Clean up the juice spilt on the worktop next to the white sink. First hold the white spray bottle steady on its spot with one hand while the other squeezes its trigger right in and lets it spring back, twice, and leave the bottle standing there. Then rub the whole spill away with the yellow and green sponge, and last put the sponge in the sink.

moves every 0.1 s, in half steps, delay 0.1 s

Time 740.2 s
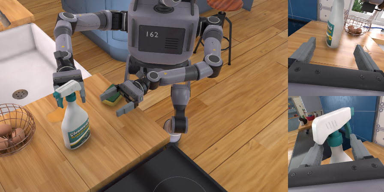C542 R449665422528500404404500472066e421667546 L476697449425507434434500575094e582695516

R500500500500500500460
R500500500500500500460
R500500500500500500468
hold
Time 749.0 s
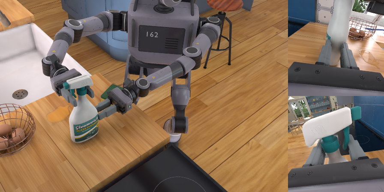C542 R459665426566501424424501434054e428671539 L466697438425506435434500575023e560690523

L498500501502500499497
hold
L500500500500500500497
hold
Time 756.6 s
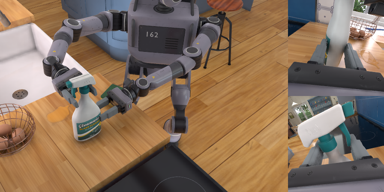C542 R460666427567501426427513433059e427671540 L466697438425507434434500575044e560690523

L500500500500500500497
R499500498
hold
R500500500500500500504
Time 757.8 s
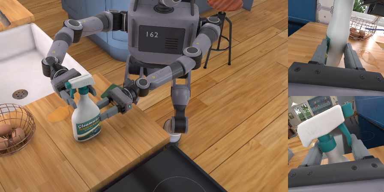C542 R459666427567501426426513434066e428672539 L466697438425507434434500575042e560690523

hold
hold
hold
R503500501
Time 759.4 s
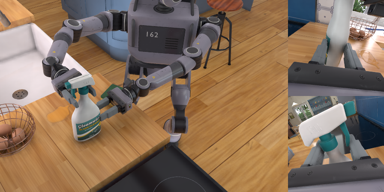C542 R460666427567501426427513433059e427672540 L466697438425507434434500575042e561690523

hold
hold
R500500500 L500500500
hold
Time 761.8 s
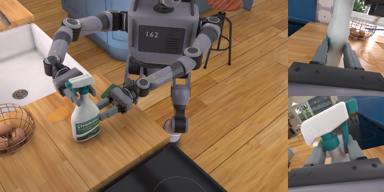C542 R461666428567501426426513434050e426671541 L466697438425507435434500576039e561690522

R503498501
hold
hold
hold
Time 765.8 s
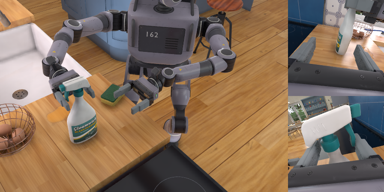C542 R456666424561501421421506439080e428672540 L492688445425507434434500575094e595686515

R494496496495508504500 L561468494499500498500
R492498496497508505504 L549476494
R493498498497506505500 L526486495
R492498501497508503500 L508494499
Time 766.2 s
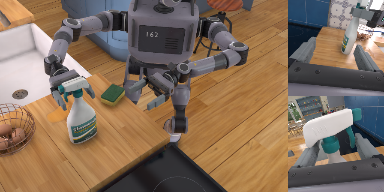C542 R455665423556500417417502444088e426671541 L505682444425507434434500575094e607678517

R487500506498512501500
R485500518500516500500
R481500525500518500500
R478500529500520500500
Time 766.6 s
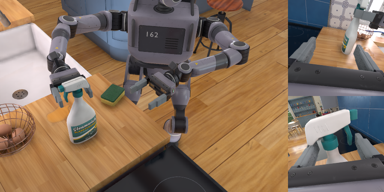C542 R453665425548500412412500452088e421670545 L505681444425507434434500575094e608677517

R481500530501522502500
R491500529501524502493
R503500528500526500500
R512502528500528500489
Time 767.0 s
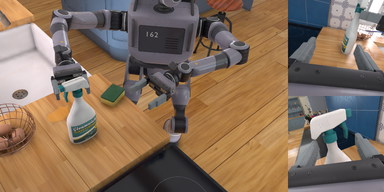C542 R449665432532500405405500468088e414667553 L505681444425507434434500575094e608677517

R513502527500530500500
R513500525500528500492
R511500520500522500500
R509500514500518500500
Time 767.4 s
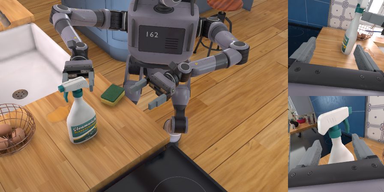C542 R452665437511500401401500489075e413663557 L505681444425507434434500575094e608677517

R504500507
hold
R498502501
hold
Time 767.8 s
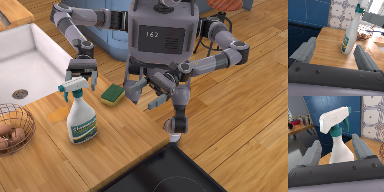C542 R453665439505500400400500495075e414662556 L505681444425507434434500575094e608677517

R501500497502500499496
R500500481502502499500
R499500465500502500493
R500502456
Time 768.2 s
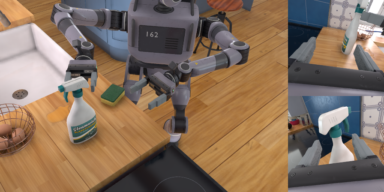C542 R453665436504500400400500496075e415661555 L505681444425507434434500575094e608677517

R499500458500502500500
R502500468 L500500500
R501500477
R500500487
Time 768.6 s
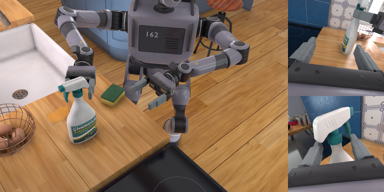C542 R453665428504500400400500496068e420662549 L505681444425507434434500575094e608677517

R499500496500500500497
R501498502500500500497
hold
R500500500500500500460
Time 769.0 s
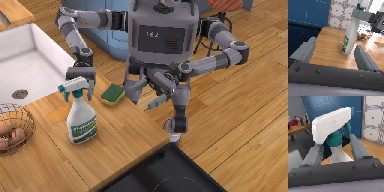C542 R453665427504500400400500496065e421662548 L505681444425507434434500575094e608677517

R500502500500500500460
R500500500500500500465
hold
hold
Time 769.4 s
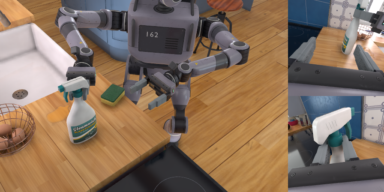C542 R453665427504500400400500496032e421662548 L505681444425507434434500575094e608677517

R496498495500494500500
R492496490500488500500
R487494486500482500500
R486494484500478500500
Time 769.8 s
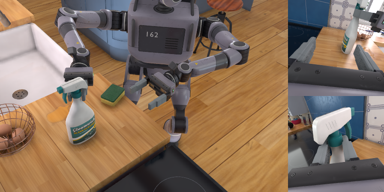C542 R452665426510501401401500490032e421662548 L505681444425507434434500575094e608677517

R487496486498478501500
R489496487498480501500
R492498488498484501500
R495500491500490500540
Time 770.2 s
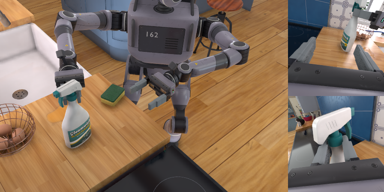C542 R449665423526501403403500474032e421665547 L505681444425507434434500575094e608677517

R499500496500496500540
R500500500500498500540
R500502500500500500540
R500504500500500500511
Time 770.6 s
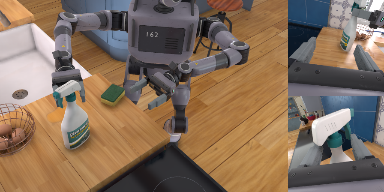C542 R449665422530501404404500470072e421666546 L505681444425507434434500575094e608677517

hold
hold
hold
hold
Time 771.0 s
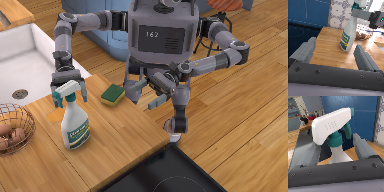C542 R449665422530501404404500470080e421667546 L505681444425507434434500575094e608677517

hold
hold
hold
hold
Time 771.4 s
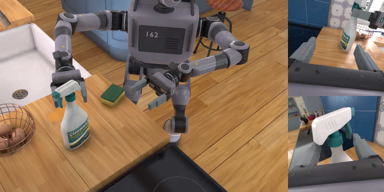C542 R449665422530501404404500470080e421667546 L505681444425507434434500575094e608677517

R499500504500500500506
R491500529
R483498556499500498514
R481500580501502496500
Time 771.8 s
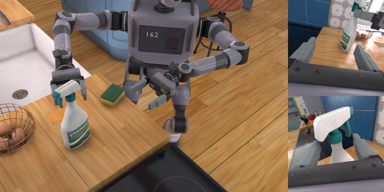C542 R448665426529501404404500471080e419667548 L505681444425507434434500575094e607677517

R487504587502506493500
R504514573505512484500
R522522552509518476500
R531526540513522475500e491506511
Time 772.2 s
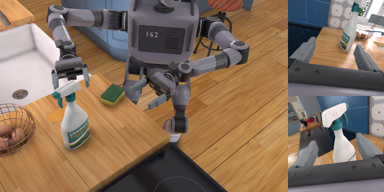C542 R446667442523500403403510477094e407667563 L505681444425507434434500575094e608677517

R531526540517522475500e497500505
R531528540520520478500e503488503 L500500500
R532530540523520480500
R532530540526518483500
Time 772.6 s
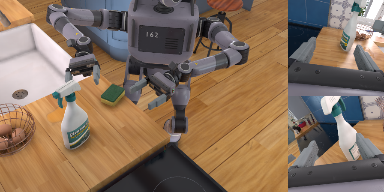C542 R453673451508510401404529496094e406666565 L505682444425507434434500575094e607677517

R528530539529516486500
R528530539532514489500
R530530538533514491500
R530528538533512493500
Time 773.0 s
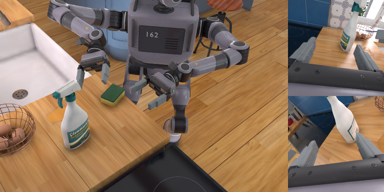C542 R460679460498531405408537514094e409661564 L505681444425507434434500575094e607677517

R528528539536512494500
R526528538537510498500
R526526538536508500500e530466488
R526526538536506500500e530470488
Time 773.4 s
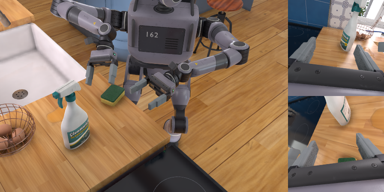C542 R466685468492555417412534532094e415654561 L505681444425507434434500575094e607677517

R526526540537504502500e531476485
R526526538537504504500
R525522536536502507500
R523520537536500507500
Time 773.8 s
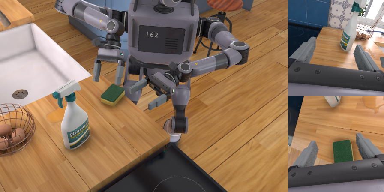C542 R472691476488575435412522543094e421649558 L505682444425507434434500575094e608677517

R523520537534500507500
R519518532530500507500
R517514526527500506500
R511510520521500506500
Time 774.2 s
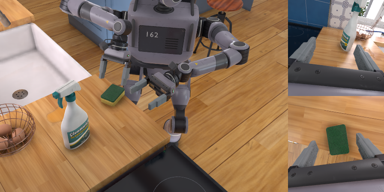C542 R476695484483588455412507546094e428646554 L505681444425507434434500575094e607677517

R509508514515500506500
R505504509
hold
hold
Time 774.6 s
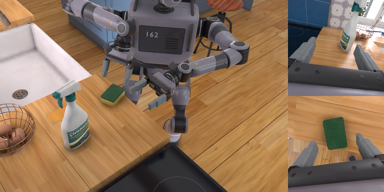C542 R478696487481591464411500546094e432646551 L505681444425507434434500575094e607677517

hold
R496522489e501504496
R492542477502498499500e502512487
R492548477
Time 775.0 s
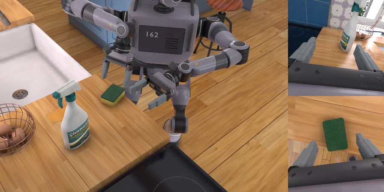C542 R478699485481591464411500546094e431646551 L505681444425507434434500575094e608677517

R494546481500500500496
R496544487
R496540489500500500494
R496534493
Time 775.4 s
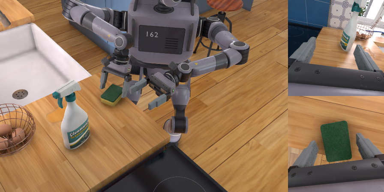C542 R476709481481591464411500546088e431650547 L505681444425507434434500575094e608677517

R496524495
R497512499
R500504500
hold
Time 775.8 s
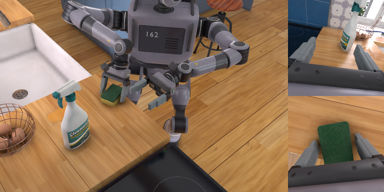C542 R475713480481591464411499546088e431653546 L505681444425507434434500575094e608677517

R500500500500500500460
R500500500500500500460
R500500500500500500460
hold
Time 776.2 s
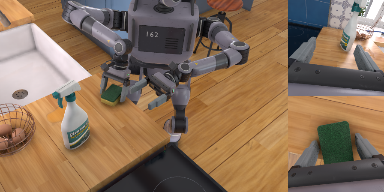C542 R476714480481591464411499546082e431653546 L505681444425507434434500575094e608677517

R500498500500500500473
R500500500
hold
hold
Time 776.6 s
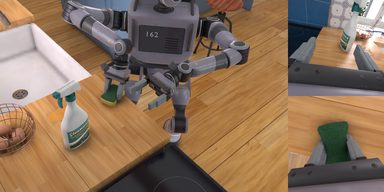C542 R476713480481591464411499546049e431653546 L505681444425507434434500575094e608677517

hold
hold
hold
hold
